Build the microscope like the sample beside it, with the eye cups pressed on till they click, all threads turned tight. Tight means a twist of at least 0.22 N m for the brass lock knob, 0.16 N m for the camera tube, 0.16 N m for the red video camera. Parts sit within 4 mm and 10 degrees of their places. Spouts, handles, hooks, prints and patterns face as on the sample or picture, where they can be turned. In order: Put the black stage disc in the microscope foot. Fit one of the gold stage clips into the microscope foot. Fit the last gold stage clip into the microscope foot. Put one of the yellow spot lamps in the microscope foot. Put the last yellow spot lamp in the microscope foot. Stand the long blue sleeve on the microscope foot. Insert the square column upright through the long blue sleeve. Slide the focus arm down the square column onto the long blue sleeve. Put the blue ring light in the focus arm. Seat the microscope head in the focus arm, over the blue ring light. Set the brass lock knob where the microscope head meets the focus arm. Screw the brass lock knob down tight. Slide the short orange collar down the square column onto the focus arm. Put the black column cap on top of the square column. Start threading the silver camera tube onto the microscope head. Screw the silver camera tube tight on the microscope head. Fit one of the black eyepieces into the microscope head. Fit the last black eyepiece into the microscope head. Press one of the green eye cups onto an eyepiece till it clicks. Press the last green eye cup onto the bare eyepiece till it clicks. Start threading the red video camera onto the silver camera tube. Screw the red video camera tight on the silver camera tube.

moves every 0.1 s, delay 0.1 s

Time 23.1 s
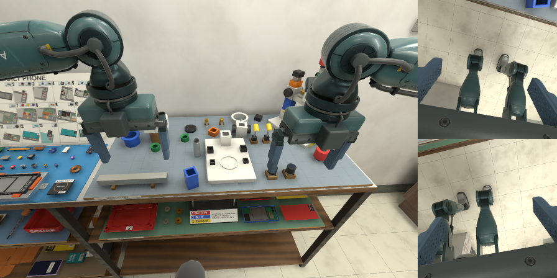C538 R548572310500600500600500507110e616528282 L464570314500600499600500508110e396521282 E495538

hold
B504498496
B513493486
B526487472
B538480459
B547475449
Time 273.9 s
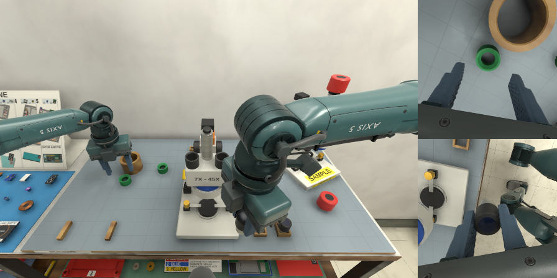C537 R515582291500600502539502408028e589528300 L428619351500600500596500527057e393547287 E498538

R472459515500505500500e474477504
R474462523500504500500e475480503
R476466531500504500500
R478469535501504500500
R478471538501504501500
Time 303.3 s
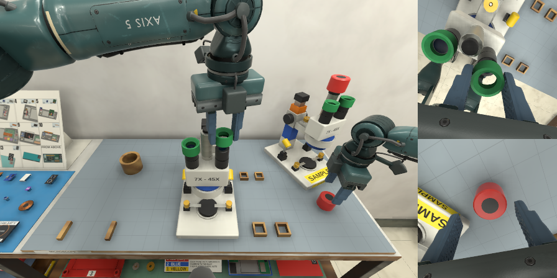C537 R592616329500600501475500403067e627547265 L508561319500600503597499525037e436514299 E498538

L499511501501500500500
L499512501
L500509501
L500508500
L500508500
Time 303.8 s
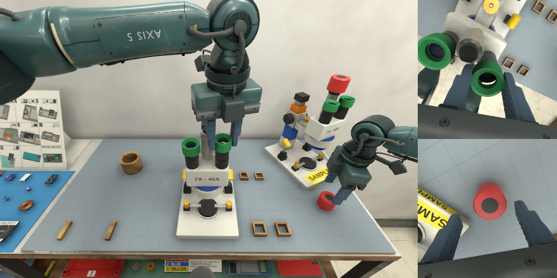C537 R592616329500600501475500403067e627547265 L508566320500600503597499525037e435517300 E498538

L500508500
L500508501
L500509501
L500512501
L499515502
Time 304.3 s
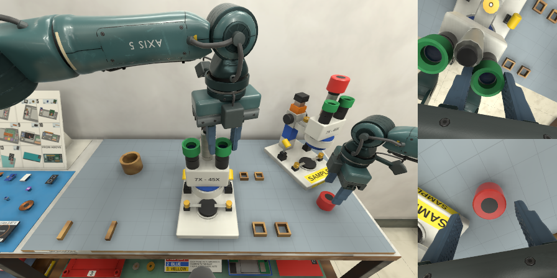C537 R592616330500600501475501403067e628547265 L508568320501600504597498525037e435518300 E498538

L499516502
L499517502
hold
hold
L499512503
L499508503
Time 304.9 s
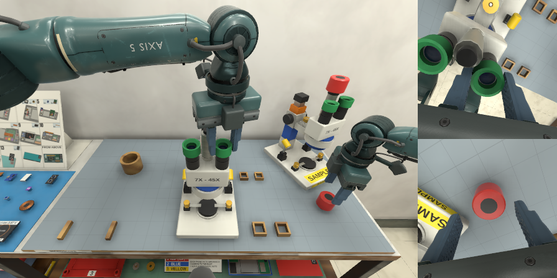C537 R592616330500600501475501403067e627547266 L509568320501600505597498525037e435518301 E498538

L499505502
L499502501499500500510
L499502501500500500509
hold
hold
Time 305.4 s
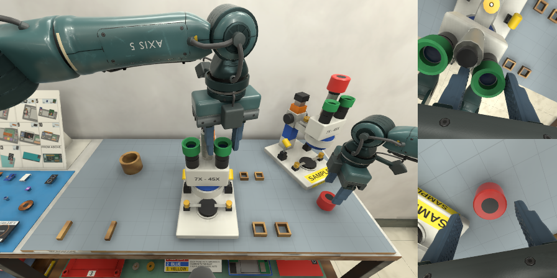C537 R592616329500600500475500403067e627547265 L508568320500600504597499525046e435518300 E498538

hold
hold
R499508498499501500500 L500491500
R498517497 L500481500
R498523497 L499471499
